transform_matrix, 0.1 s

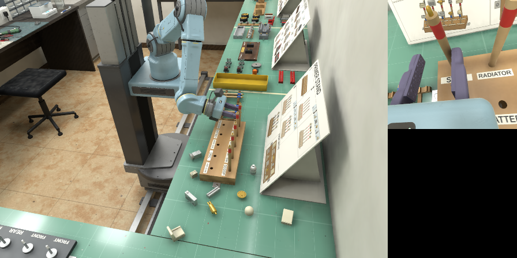R 480 -404 86, 97 -1 -25, -1 -100 0, 39. Base. Camera 588 -1319 743, -23 76 -61, 97 24 -7
matrix: 0.251 -0.008 0.968 0.480 -0.003 -1.000 -0.007 -0.404 0.968 -0.001 -0.251 0.086; gripper: 0.039
base: 0.000 0.000 0.000

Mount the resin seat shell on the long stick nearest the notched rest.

matrix: 0.298 0.018 0.954 0.463 0.007 -1.000 0.017 -0.407 0.955 0.002 -0.298 0.089
